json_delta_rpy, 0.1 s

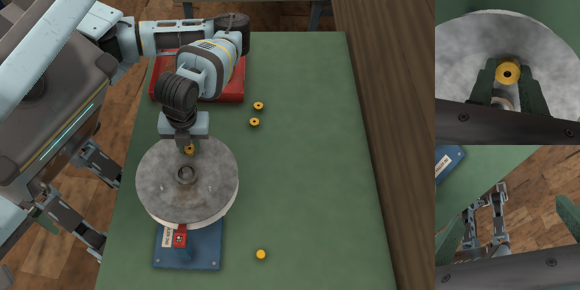R 354 -247 355, 0 0 -100, 0 -100 0, 110. L 382 145 152, 0 0 -100, 89 45 0, 27. Base. Camera 712 -211 882, -31 45 -84, 87 49 -6

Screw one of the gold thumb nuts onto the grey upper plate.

{"left": {"rotation": {"roll": 0.2, "pitch": 0.0, "yaw": -0.2}, "grip": 0.00}}
